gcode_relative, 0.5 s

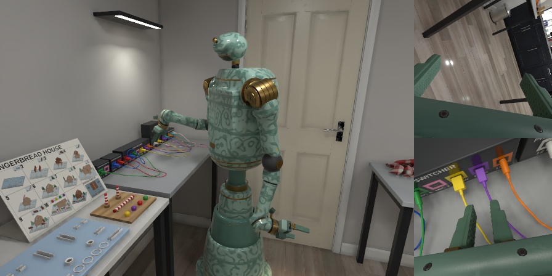R 330 -555 968, 37 -38 -85, -72 -69 -1, 21. L -166 320 691, -90 31 -32, -2 69 72, 110. Base. Camera 638 1128 1437, -37 -89 -26, -93 38 1

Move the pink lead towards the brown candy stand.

T1 G91 G1 X-112.8 Y-71.6 Z-2.4 A3.7 B3.4 C-4.5 S20.6
